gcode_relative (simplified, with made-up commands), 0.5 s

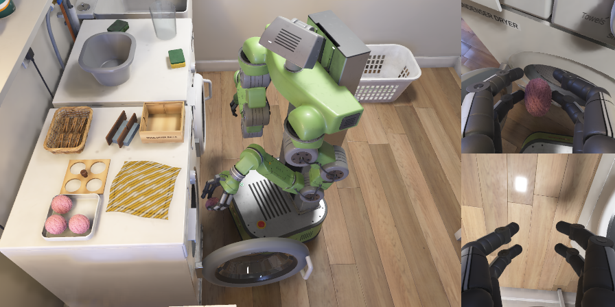R 9 -481 421, 0 -3 -100, 99 -17 0, 50, tips 18 -33 146, 18 33 147, -18 33 147, -18 -33 146. L 402 157 688, 71 8 -70, 11 -99 -1, 40, tips 18 28 147, 18 -28 147, -18 -27 147, -18 27 147. Base. Camera 585 845 1914, -22 -57 -79, -93 36 0

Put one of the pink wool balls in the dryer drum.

T1 G91 G1 X0.0 Y0.0 Z0.0 A0.0 B0.0 C0.0 S50.6
T2 G91 G1 X4.3 Y-13.7 Z-118.6 A-0.4 B4.2 C-11.7 S40.2
T2 M100 (middle) 0.0 -1.0 0.7
